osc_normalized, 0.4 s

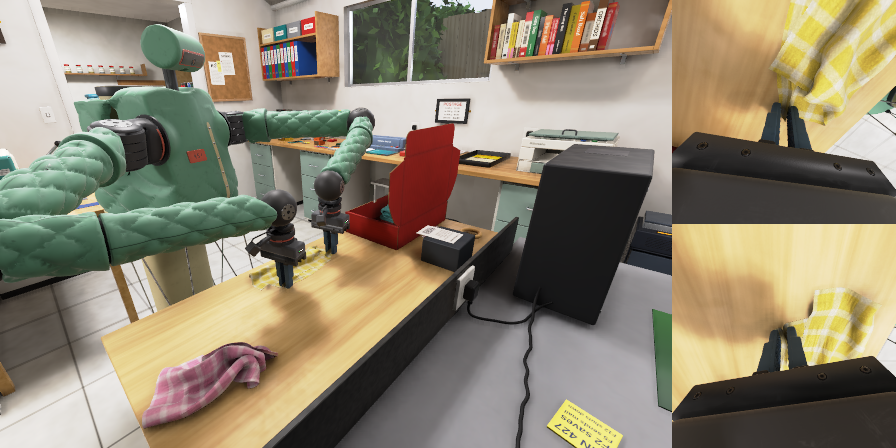R 608 -258 13, 0 0 -100, -99 11 0, 11. L 647 -47 13, 0 0 -100, -99 12 0, 11. Base. Camera 1003 -838 468, -36 85 -39, 92 38 -2

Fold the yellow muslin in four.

[-0.001, -0.003, 0.000, 0.003, -0.006, 0.001, 0.95, -0.005, 0.004, 0.000, -0.004, -0.011, 0.004, 0.94, 0.000, 0.000, 0.000]
